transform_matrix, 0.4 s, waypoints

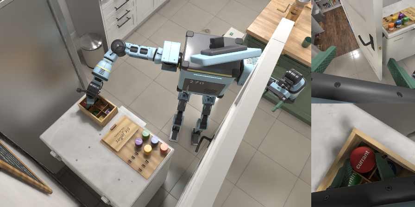R 282 -781 932, 12 -37 -92, -96 -29 0, 49. L 269 338 1285, 67 -55 -50, -74 -54 -39, 110. Base. Camera 1090 -185 2589, -48 -6 -88, -17 98 2
right matrix: 0.264 -0.957 0.118 0.282 -0.881 -0.289 -0.374 -0.781 0.392 -0.005 -0.920 0.932; gripper: 0.049
left matrix: 0.054 -0.741 0.669 0.269 -0.634 -0.543 -0.550 0.338 0.771 -0.394 -0.499 1.285; gripper: 0.110
base: 0.000 0.000 0.000

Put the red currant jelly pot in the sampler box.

right matrix: 0.264 -0.957 0.118 0.281 -0.881 -0.289 -0.375 -0.780 0.393 -0.005 -0.920 0.924; gripper: 0.039
left matrix: 0.054 -0.741 0.669 0.268 -0.634 -0.543 -0.551 0.338 0.772 -0.394 -0.499 1.285
